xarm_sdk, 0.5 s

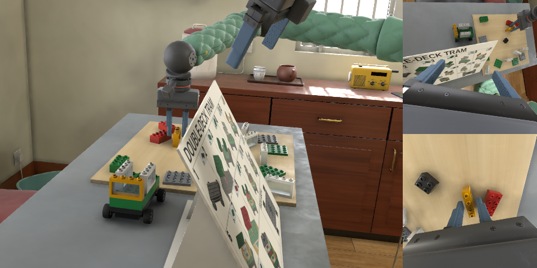R 839 -226 45, 0 0 -100, 97 -22 0, 29. L 789 305 349, 26 -43 -87, -67 -73 16, 110. Base. Camera 997 1032 440, -17 -94 -30, -99 16 5
right.set_servo_cartesian([839.4, -225.6, 45.4, 180.0, 0.0, 77.1])
right.set_gripper_position(228)
left.set_servo_cartesian([789.4, 305.3, 348.6, 169.5, -28.1, -37.5])
left.set_gripper_position(850)
base.move(0.0, 0.0, 0.0)

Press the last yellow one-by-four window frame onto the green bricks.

right.set_servo_cartesian([838.7, -225.6, 41.5, 180.0, 0.1, 77.1])
right.set_gripper_position(4)
left.set_servo_cartesian([789.0, 305.6, 348.6, 169.6, -28.1, -37.5])
